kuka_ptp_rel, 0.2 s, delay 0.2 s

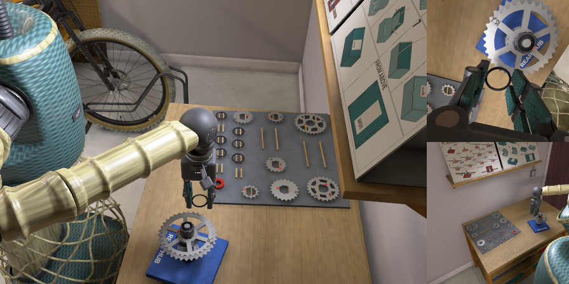R joints 128 57 59 119 108 82 -42, 631 -273 188, 0 1 -100, -99 -12 -1, 39. Torso joints 611. Camera 766 -997 1044, -10 73 -67, 99 15 1

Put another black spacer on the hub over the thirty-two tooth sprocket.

PTP_REL {A1 0.41, A2 2.33, A3 -0.79, A4 0.36, A5 -1.03, A6 0.64, A7 -1.61}
GRIP(28.9)
